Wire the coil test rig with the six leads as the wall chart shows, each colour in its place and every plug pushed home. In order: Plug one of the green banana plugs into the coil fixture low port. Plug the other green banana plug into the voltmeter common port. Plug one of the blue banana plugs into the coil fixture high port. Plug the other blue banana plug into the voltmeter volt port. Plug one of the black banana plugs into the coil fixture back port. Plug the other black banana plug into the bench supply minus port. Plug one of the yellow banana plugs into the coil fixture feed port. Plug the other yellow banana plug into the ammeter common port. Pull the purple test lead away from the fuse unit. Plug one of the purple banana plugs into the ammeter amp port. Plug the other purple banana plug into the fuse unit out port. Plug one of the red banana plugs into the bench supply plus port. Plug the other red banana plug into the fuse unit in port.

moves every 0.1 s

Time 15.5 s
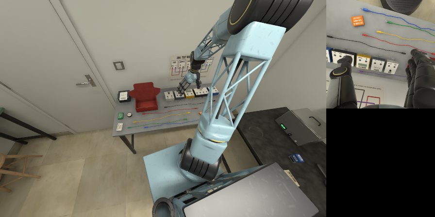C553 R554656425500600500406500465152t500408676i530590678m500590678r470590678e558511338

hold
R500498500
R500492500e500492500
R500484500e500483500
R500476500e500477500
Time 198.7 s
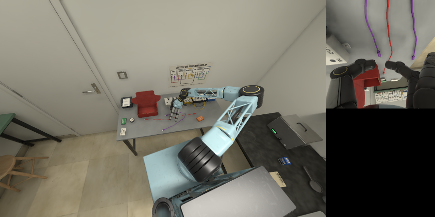C553 R520730421455588486510489401022t500476658i530623659m500521660r470623659e630617366

R476498498500483505500
R482505499500487504500
R487512499499491503500
R494517499499495501500
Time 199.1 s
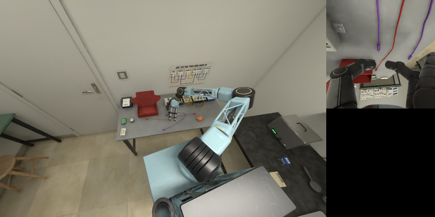C553 R512732421454585477530490405022t500476658i530623659m500521660r470623659e625626371

R498515499
R500509500
hold
hold
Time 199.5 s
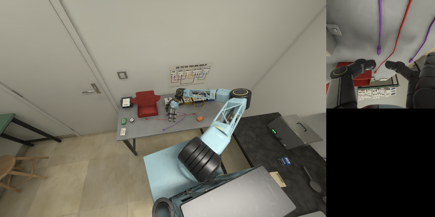C553 R511736420454585476531490406022t500476658i530623659m500521660r470623659e624628372

hold
R500503500
R500506500
R499511500501500501500
R499514500
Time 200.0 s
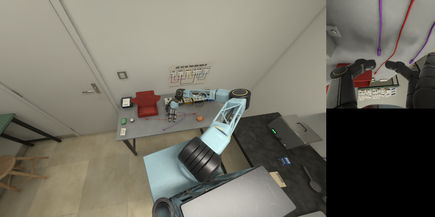C553 R511738421454585476531490406022t500476658i530623659m500521660r470623659e624630372

R500517500
R500517500
R499514500
R499509500
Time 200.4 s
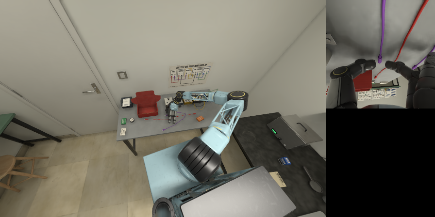C553 R511745421453585476531491406022t500476658i530623659m500521660r470623659e623634372

hold
hold
hold
hold
R500502500
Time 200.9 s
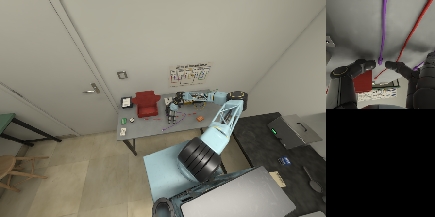C553 R511746421453585476531491405022t500476658i530623659m500521660r470623659e623635373

R500504499
R500505499
R500505500
R500505500
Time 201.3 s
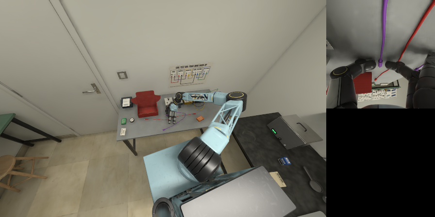C553 R511748421453585476531491405022t500477657i530623659m500521660r470623659e622636373

R500505500
R500500500t500499501
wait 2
R500500499
Rt500499501
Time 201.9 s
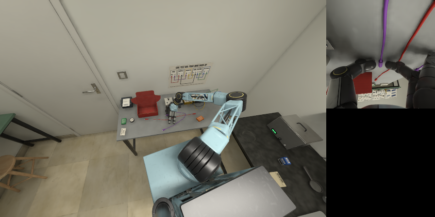C553 R511748421453585477531491405022t500476657i530623659m500521660r470623659e622636373

hold
Rt500502501i500502498m500497500r500502498
R499500499t500505500m500495500
R498500499m500495500
Rt500504500m500495500
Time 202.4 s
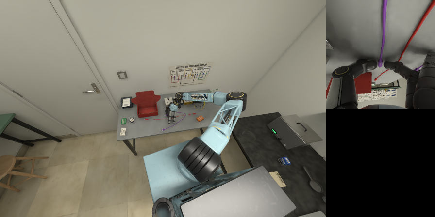C553 R511748420453585477531491405014t500480658i530622659m500517660r470622659e622636373

Rt500503500m500495500
Rt500503500m500495500
Rt500504500m500495500
Rt500504500m500495500
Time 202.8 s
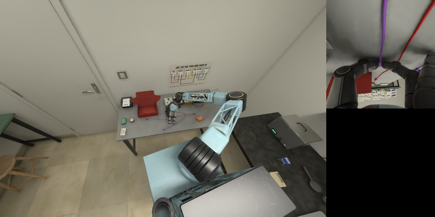C553 R511748420453585476531491405005t500483658i530622659m500512660r470622660e622636373

Rt500504500m500495500
Rt500502498i500502498m500495497r500502498
Rt500503497i500499500m500494495r500499500
Rt500505497i500499501m500491495r500499501
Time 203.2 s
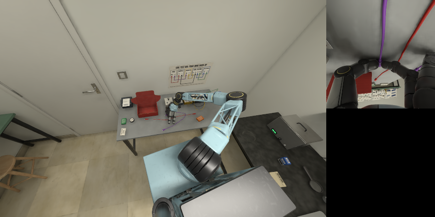C553 R511747420453585476531491405004t500483658i530619662m500511660r470619662e622636373

Rt500506497i500499501r500499501
Rm500490495
Rt500507496i500499501m500489494r500499500
Ri500497502r500498502
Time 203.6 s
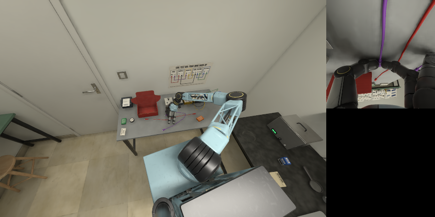C553 R511747420453585476531491405004t500484658i530619662m500511661r470618663e622636373

Rt500508496i500495504m500488493r500496503
Ri500494504m500487493r500492506
Rt500509495i500493505m500486492r500493505
hold
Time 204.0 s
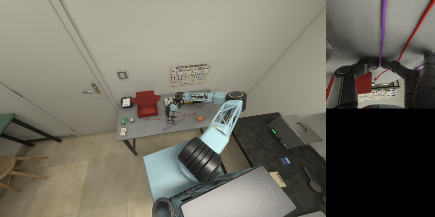C553 R511747420453585476531491405004t500484659i530617664m500511661r470612667e622636373

R500498500i500492505m500485491r500498501
R500495500t500510494i500493505m500484490r500498501
R500489500i500493505m500483490
R500483500501500500500t500511494i500494504r500497501
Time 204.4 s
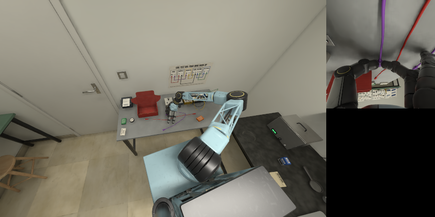C553 R511745420453585476531491405004t500484659i530610669m500511661r470609669e622634373

R500475501501500499500i500495503m500483489r500496502
R503473503502501497500t500509495i500495503m500486492r500493504
R507476506505503494500i500494504r500492504
R512482509507505490500i500494503m500485491r500491504
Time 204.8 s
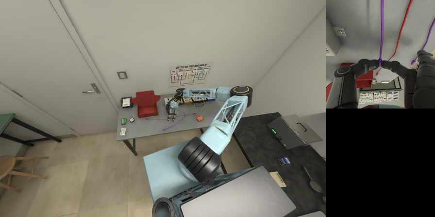C553 R513735422458589482528494404004t500484659i530603673m500511661r470601673e623624373

R515487511509506487500r500493503
R516490513510507485500t500511493m500483489
R517491513510507484500t500513492i500496502m500480487e477448512
R517490513510507484500t500514491i500495502m500478485r500499501e473449512
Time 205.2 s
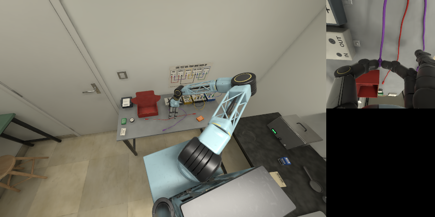C553 R519731427476597497518502402004t500484659i530598675m500511661r470595675e617603377

R517490514511507484500t500515490m500477484e470454512
R517491514511507483500i500499500m500476483r500501500e468458512
R517491513510506483500t500516490
R517491514509505482500i500502499m500475483r500502499
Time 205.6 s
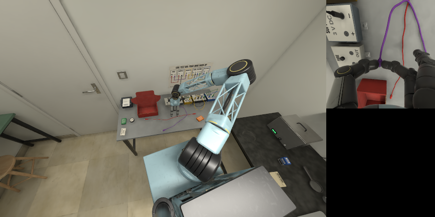C553 R527728433498599513511513401004t500484659i530596675m500511661r470596676e606586381

R517491514509504481500t500517489m500474482
R517491515509504481500
R517492515509504481500i500499500m500473480r500499500
R517492515509504481500e465493515
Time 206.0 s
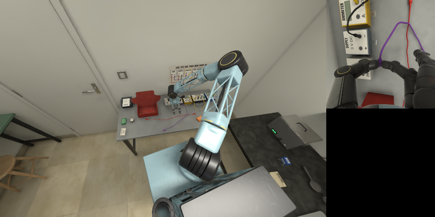C553 R534724439523594524510523403003t500484659i530596675m500511661r470596675e592578386

R517492515508504480500e466496515
R517492515508503480500t500518488i500499501r500499501
R518492515507502480500
R518493514506501480500
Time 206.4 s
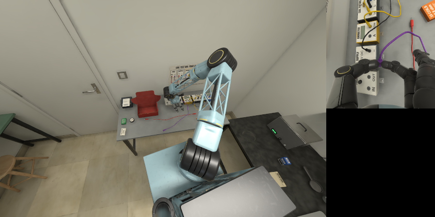C553 R542721446547582533513530406003t500484659i530595676m500511661r470596676e578577391

R518492515505501479500
R518493515504501479500
R518493515504501478500
R519494515503500479500
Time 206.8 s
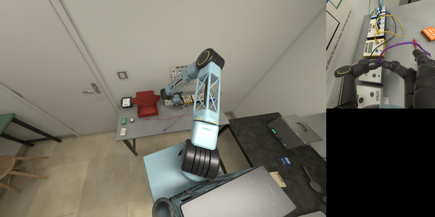C553 R550718452567564537521531407003t500484659i530595676m500511661r470595676e564580396

R520496516501500481500
R521500517498500484500e482521510
R522507518492500489500e493519507
R522511520487500493500e501518505
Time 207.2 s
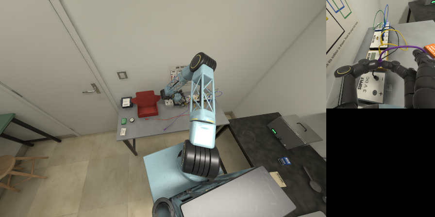C553 R557718458578553535526524406003t500484659i530595676m500511661r470595676e557586400

R522512520485500495500
R521512518485500497500
R516511515488500498500
R511507510492500499500
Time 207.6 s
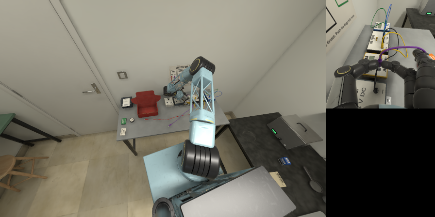C553 R566723466581554523527502404003t500484659i530595676m500511661r470595676e558593401

R505503504
R502500501r500499500
Rt500515491i500498501m500477485r500497501
Rt500512493i500495502m500482489r500495502
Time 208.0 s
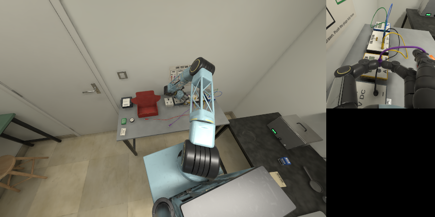C553 R566723467581555523527500404003t500484659i530594677m500511661r470593677e559594401

Rt500510494i500497501m500485491r500497501
Ri500499500r500499500
Ri500502499r500502499
hold
hold
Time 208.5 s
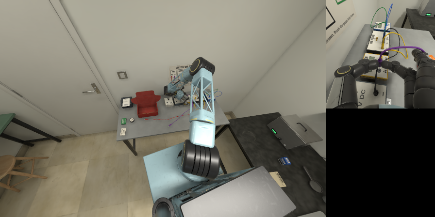C553 R566723467581555523527500404003t500484659i530593677m500511661r470593677e559594401

R500503499
R500507498499500500500
R500512497
R500514497499499501500
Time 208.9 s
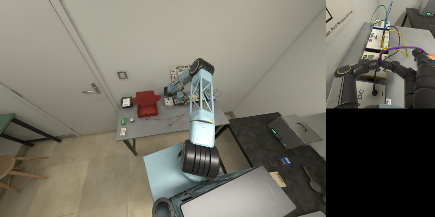C553 R566727466581555522527499404003t500484659i530593677m500511661r470593677e558596402

R500514498
R500513501
R500510505
R499505508
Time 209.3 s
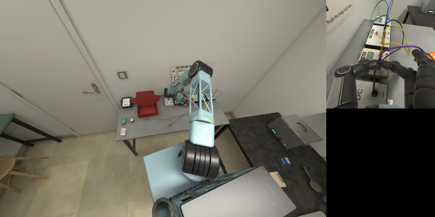C553 R567731467580556522528499404003t500484659i530593677m500511661r470593677e558600403

R500501507
R500500504
R500500500
R500501496
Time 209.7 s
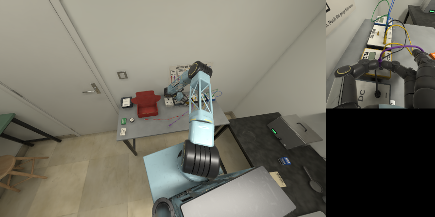C553 R566731468580556522528499404003t500484659i530593677m500511661r470593677e557601403

R500502495
R500503497
R500504498
R499504499499500501500
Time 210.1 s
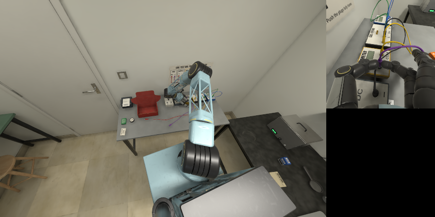C553 R566733467580556523528499404003t500484659i530593677m500511661r470593677e558601403

R498503499498500505500
R498502500498500508500t500511493i500502499m500482489r500502499
R500501500498500509500t500513492m500480487
R500501500498500508500t500511493i500501500m500482489r500501500
